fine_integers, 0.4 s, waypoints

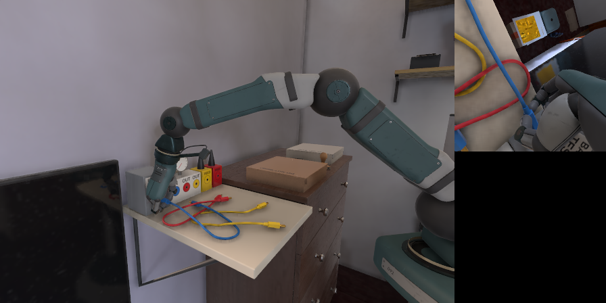R 648 -276 34, -7 -62 -78, 57 62 -54, 2, tips 20 35 107, 19 58 109, 7 44 63. Base. Camera 586 352 298, -17 -97 -19, -98 17 0
64814,-27647,3365,8923,27064,-9694,175,1995,3452,10652,1884,5814,10855,653,4439,6282,0,0,0

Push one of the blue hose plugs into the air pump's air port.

65001,-27874,3319,8941,27077,-9687,0,2021,5172,9615,2179,4056,9728,653,4444,6275,-4,0,2
